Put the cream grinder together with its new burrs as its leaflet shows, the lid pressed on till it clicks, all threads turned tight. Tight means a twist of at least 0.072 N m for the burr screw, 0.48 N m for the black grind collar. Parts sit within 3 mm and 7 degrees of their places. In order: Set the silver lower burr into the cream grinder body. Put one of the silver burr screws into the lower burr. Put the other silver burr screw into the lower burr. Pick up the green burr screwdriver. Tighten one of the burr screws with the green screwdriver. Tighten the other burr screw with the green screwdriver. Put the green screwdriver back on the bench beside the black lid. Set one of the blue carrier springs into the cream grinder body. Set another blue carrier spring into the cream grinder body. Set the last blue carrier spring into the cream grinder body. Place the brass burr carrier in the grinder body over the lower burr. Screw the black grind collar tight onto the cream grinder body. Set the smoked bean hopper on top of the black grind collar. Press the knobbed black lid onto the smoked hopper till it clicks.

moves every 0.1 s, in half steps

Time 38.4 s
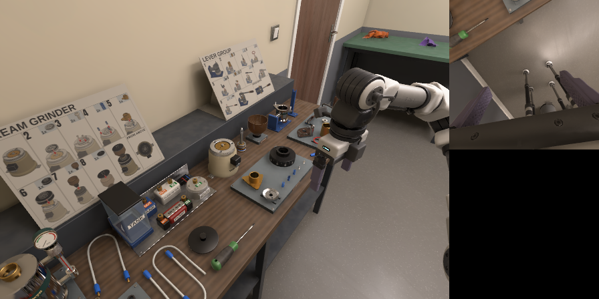C537 R565605355500600500582500557110e645578383

hold
B504501503
B515502512
B530505523
B544507535
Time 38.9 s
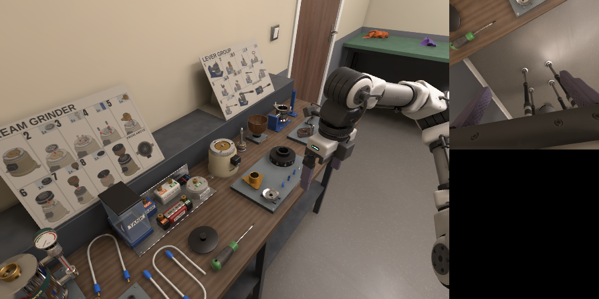C537 R556604357499600501580500560110e638578387

B555510543
B561511549
B564512551
B562511550
B556510545
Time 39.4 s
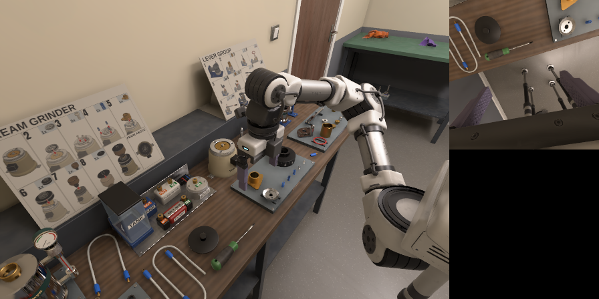C537 R517605359500600500569500573110e595578402

B546508536
B533506526
B517503514
hold
hold
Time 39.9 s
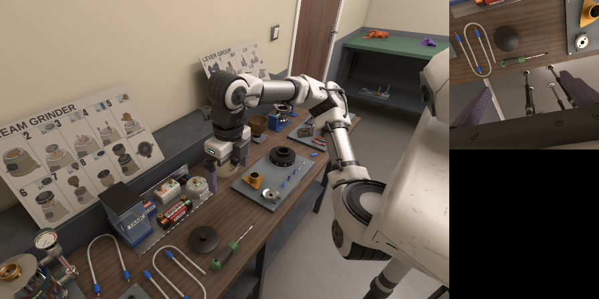C537 R502605358500600500564500577110e573578406

hold
hold
hold
hold
R502500502500500500466
R512508513
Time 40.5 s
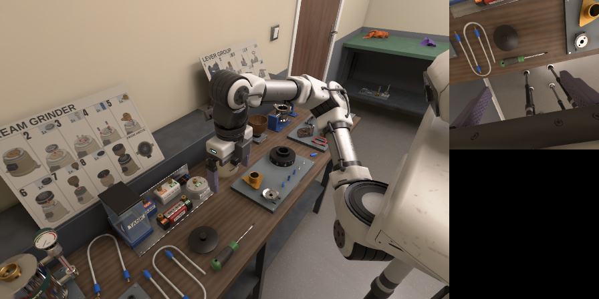C537 R503605358500600500564500577110e574578406

R524518525
R541538541
R551558553e573554521
R557574560e600542508
R559580561e614526492
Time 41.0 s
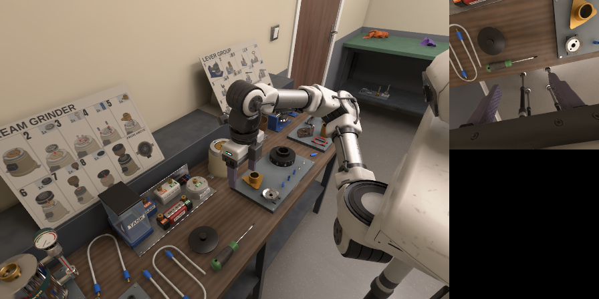C537 R513616368500600500564500577076e588587410

R559582561e613524484
R557584560e601540485
R555584560e596532476
R556584558e591538475
R556584556e578550477
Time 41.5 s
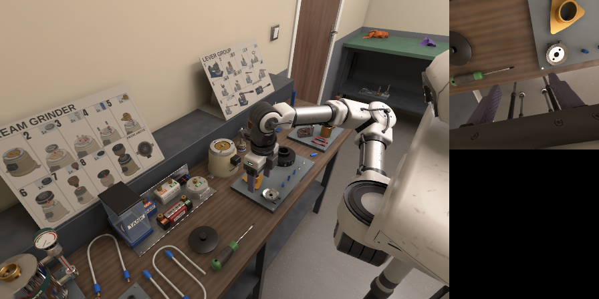C537 R527637384500600500564500577076e614595405

R553586553e573564480
R551588553
R547584550500500500500
R535570538
R522552525
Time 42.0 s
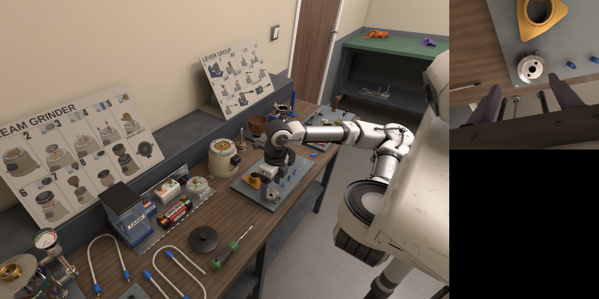C537 R539657396500600500564501577076e629611400

R510528510
R505510503
hold
R500500500
hold
R499506504
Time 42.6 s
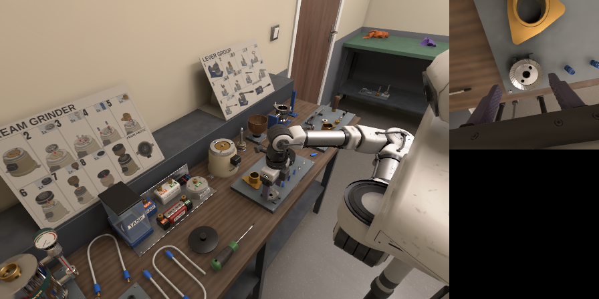C537 R540661398500600500564500577076e631613399

R498518510
R498528512
R498530508
R500524502
R500514500
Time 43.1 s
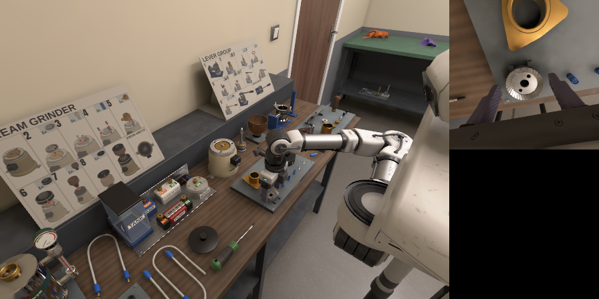C537 R540667400500600500564500577076e631616399

R500506500
hold
hold
R500500500500500500460
R500500500500500500460
R500500500500500500460
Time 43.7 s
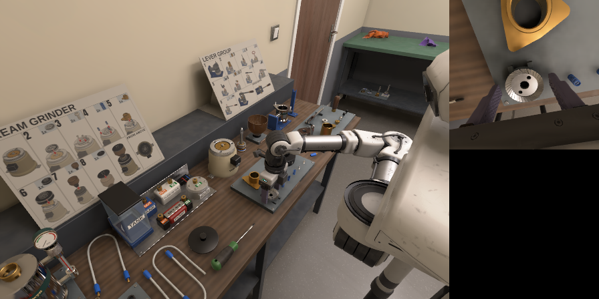C537 R540668400500600500564500577074e631616399

R500500500500500500460
R500500500500500500460
R500500500500500500490
R500496502500500500490
R495480505500504500490
R487460514500508500500
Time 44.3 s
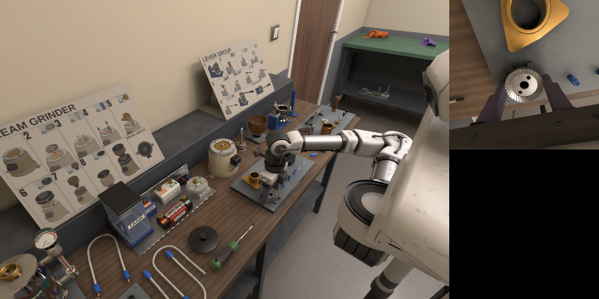C537 R540666400500600500565500576057e630616399

R469442535500518500500
R453436554500528500500
R438438567500536500500
R433444572502538500500
R432450574502538500500
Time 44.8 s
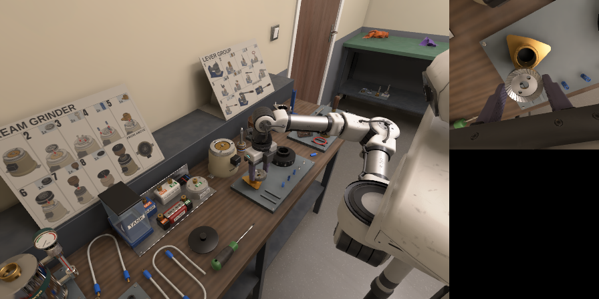C537 R528652413500600500581500559057e618606406

R432454576502538500500
R432458576500540500500
R432462574500540500500
R432466574502540500500
R432470576502538498500
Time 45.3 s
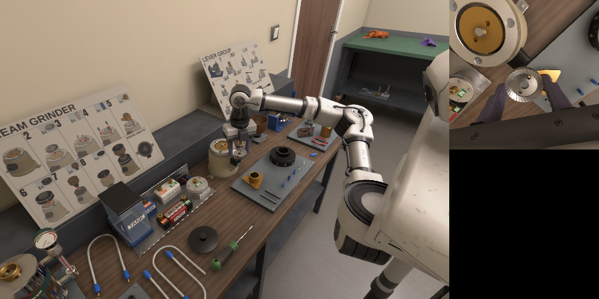C537 R510641431500600499596500528057e598598412

R432478574502538498500
R437486571502538500500
R450500555502530500500
R468512538502520500500
R484514519
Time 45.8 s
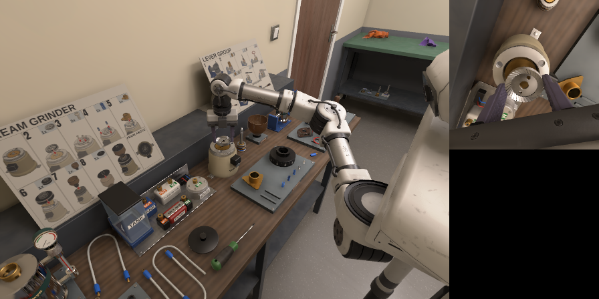C537 R496639446500600500600500501057e580596414

R496508507
hold
hold
hold
hold
R500508500
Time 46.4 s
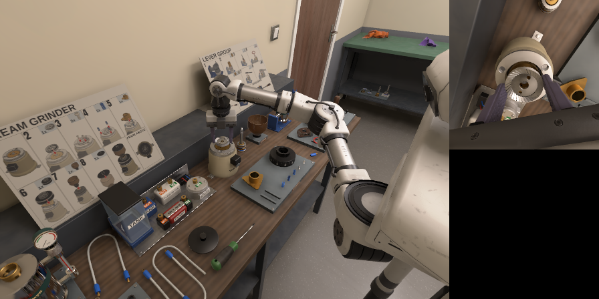C537 R496640447500600500600500500057e579597414

R498518500
R500524500
R500520500
hold
R500504500
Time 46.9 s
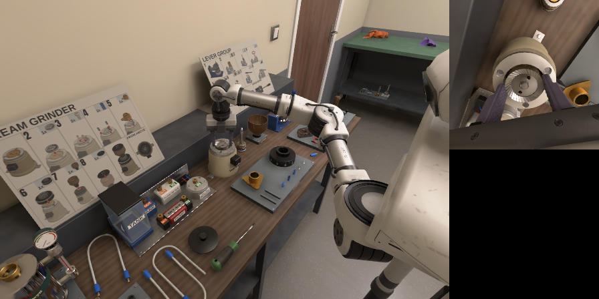C537 R496644447500600500600500500057e580599414

hold
hold
hold
R500500500500500500513
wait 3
R500498500498500500460
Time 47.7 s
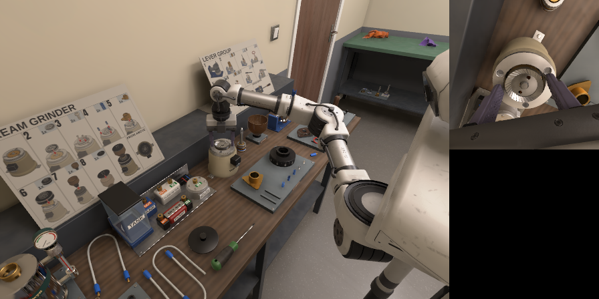C537 R496644447500600500600500500070e580599414

R500482500500500500460
R504466499500500500460
R521466496
R546478495500500500463
R577496493
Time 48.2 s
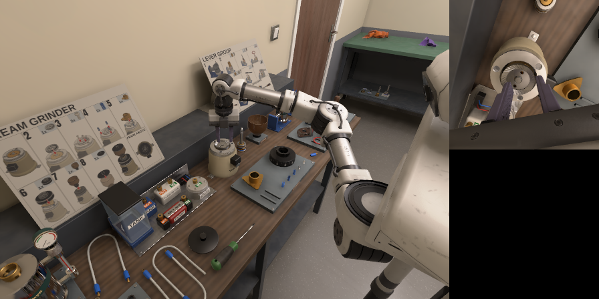C537 R498639446500600500600500500037e583596414

R602506490
R615516486
R615520486
R613524488
R613526488
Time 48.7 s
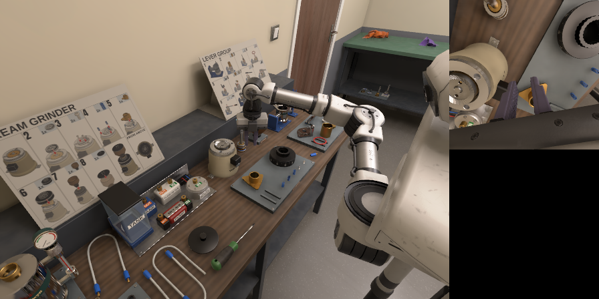C537 R524642444500600501600500500022e609599408

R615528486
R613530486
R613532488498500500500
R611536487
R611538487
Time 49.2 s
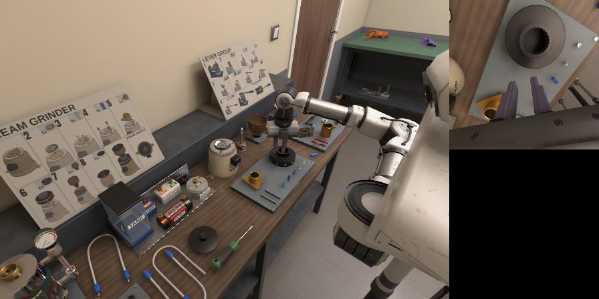C537 R555650441500600500600500500022e633605396

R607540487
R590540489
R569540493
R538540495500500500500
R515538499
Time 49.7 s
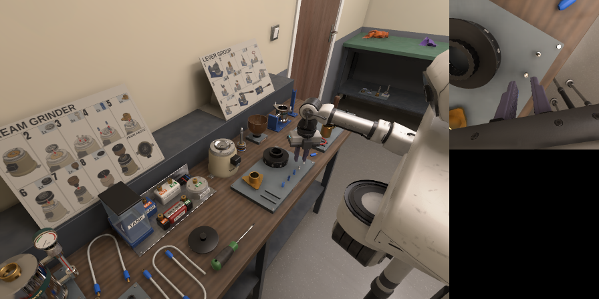C537 R575660439500600500600500500022e647611383

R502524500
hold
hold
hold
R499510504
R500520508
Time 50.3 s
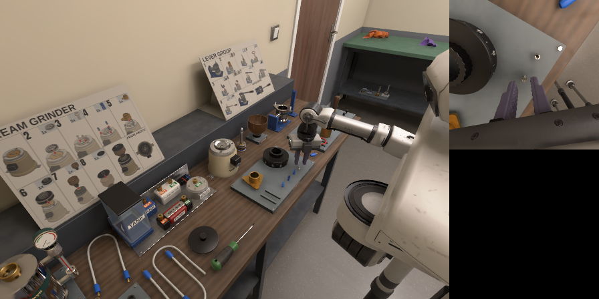C537 R576664439500600500600500500022e647613383

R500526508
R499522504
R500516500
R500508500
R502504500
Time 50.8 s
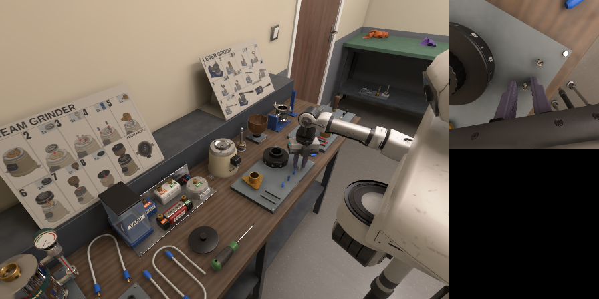C537 R576668440500600500600500500022e647615384

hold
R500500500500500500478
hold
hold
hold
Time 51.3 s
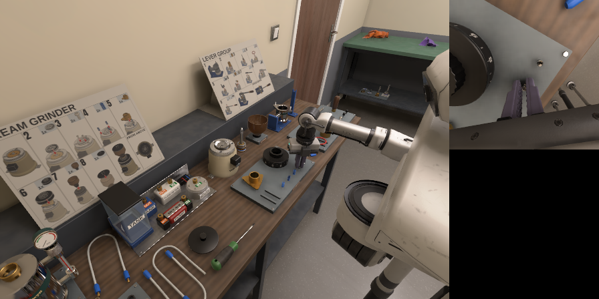C537 R576669440500600500600500500008e647615384

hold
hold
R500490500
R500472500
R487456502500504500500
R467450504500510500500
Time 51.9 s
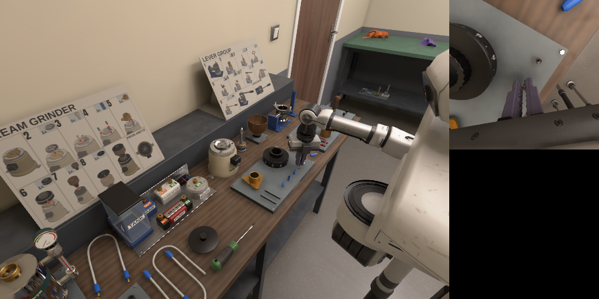C537 R575664440500600500600500499008e646613384

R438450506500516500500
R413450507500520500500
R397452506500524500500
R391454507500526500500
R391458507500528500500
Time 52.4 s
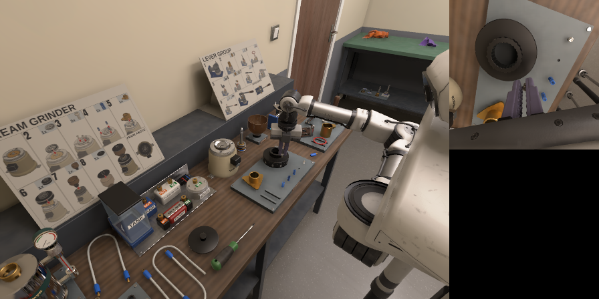C537 R554652441500600500598500481008e632604397

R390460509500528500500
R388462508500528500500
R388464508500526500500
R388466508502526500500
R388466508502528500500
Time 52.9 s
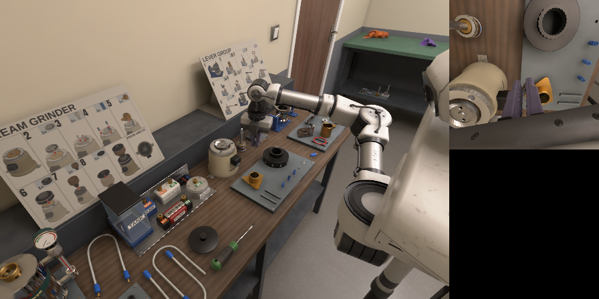C537 R526642443500600500591500459008e608597408

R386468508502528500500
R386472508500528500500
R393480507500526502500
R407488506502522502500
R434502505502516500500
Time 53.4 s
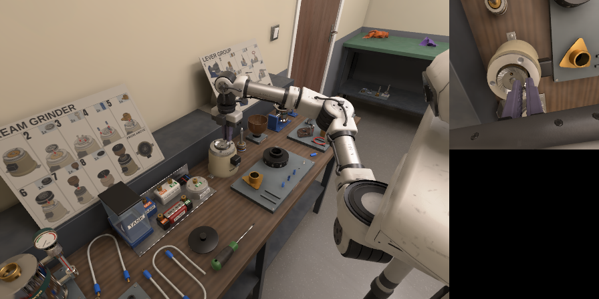C537 R499636444500600499579500439008e582592412

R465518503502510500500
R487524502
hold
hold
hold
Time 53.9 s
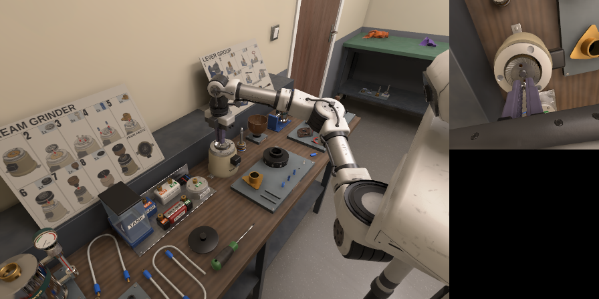C537 R494639445500600500576500435008e578594413

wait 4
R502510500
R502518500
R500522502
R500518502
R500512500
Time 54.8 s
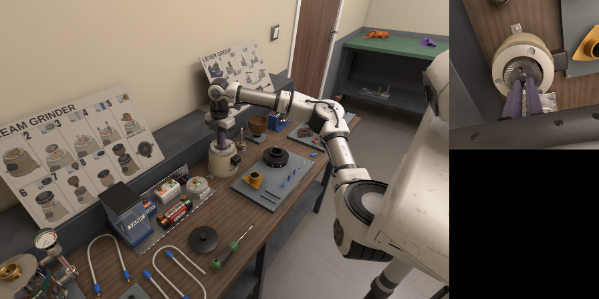C537 R494642445500600500576500435008e579595413

hold
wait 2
R500500500500500500510
R500500500500500500507
hold
hold
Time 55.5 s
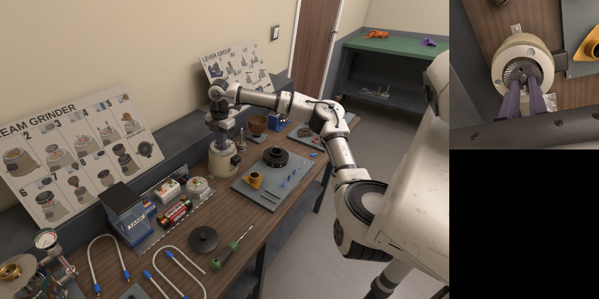C537 R494643445500600500576501435017e579596414

hold
hold
R500494500500500500507
R500478500
R514470501
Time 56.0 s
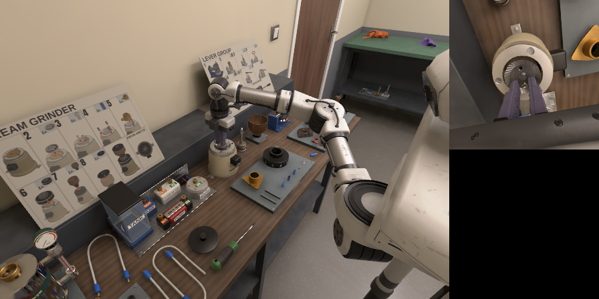C537 R494640445500600500576500435021e579595413

R538478502
R569496502
R593508502
R610518501
R616522503498500500500
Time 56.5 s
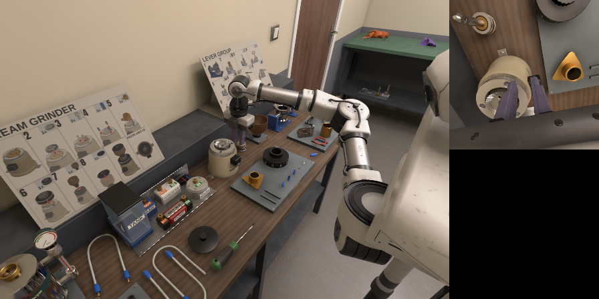C537 R512640445500600501576501435022e596594411

R614526502
R614526502
R612528500
R612530502
R612532502
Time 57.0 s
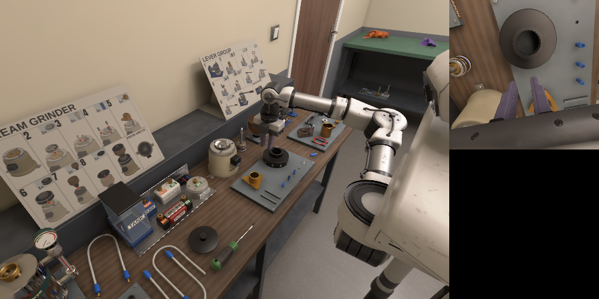C537 R543648446500600500576500435022e620598403

R612534502
R612534502
R612536502
R610538501
R606540501
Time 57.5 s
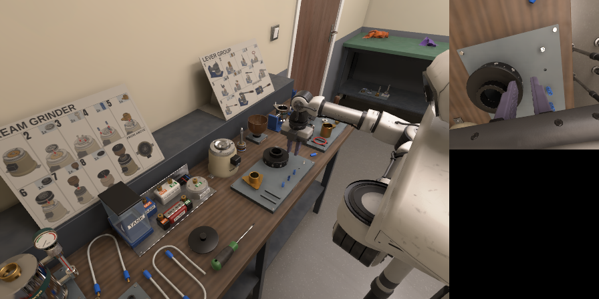C537 R571657447500600500576500435022e639604390

R589538501
R565536501500500500500
R538528502
hold
hold
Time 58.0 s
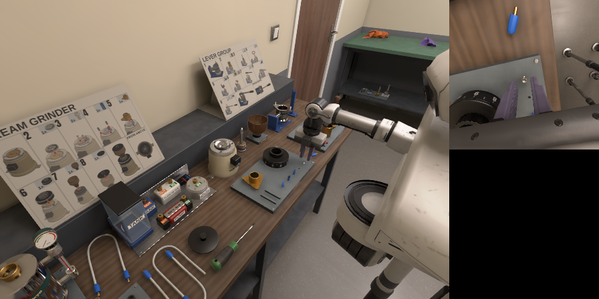C537 R583663447500600500576500435022e647609383

hold
hold
R497510495
R493518493
R495524493
R498520498
